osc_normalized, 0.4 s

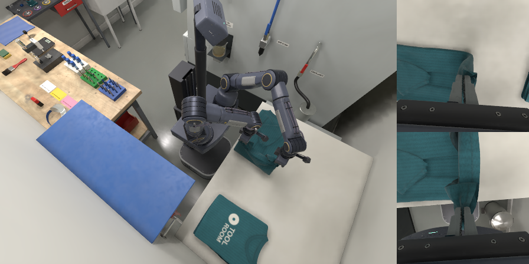R 322 -74 1084, 5 0 -100, -1 -100 0, 4. L 526 -81 1084, 5 0 -100, -1 -100 0, 3. Base. Camera 349 -531 2055, -26 33 -91, 82 57 -3

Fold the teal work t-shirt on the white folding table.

[-0.001, 0.004, 0.001, 0.000, 0.000, 0.000, 0.89, -0.001, 0.004, 0.001, 0.000, 0.000, 0.000, 0.99, 0.006, 0.100, -0.001]
